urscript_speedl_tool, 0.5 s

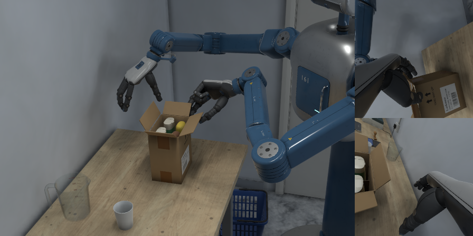R -203 933 1842, 0 100 0, -89 0 -45, 136, tips 21 -15 175, 30 148 177, 6 149 178, -18 150 173, -40 147 146. L 30 942 1722, -72 54 -43, 51 0 -86, 62, tips 21 -25 176, 33 -108 178, 8 -108 178, -14 -57 93, -30 -55 84. Camera 1165, -3 48 87, 100 5 0

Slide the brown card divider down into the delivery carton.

speedl(in_tool([0.000, 0.001, 0.000, 0.00, 0.00, 0.00]), a=5) # right
rq_move(0) # right
set_thumb([0.000, 0.000, 0.000]) # right
set_index([0.000, 0.000, 0.000]) # right
set_middle([0.000, 0.000, 0.000]) # right
set_ring([0.000, 0.000, 0.000]) # right
set_little([0.000, 0.000, 0.000]) # right
speedl(in_tool([-0.029, -0.006, -0.025, 0.00, 0.00, 0.00]), a=5) # left
rq_move(139) # left
set_thumb([0.000, 0.000, 0.000]) # left
set_index([0.000, 0.000, 0.000]) # left
set_middle([0.000, 0.000, 0.000]) # left
set_ring([0.000, 0.000, 0.000]) # left
set_little([0.000, 0.000, 0.000]) # left
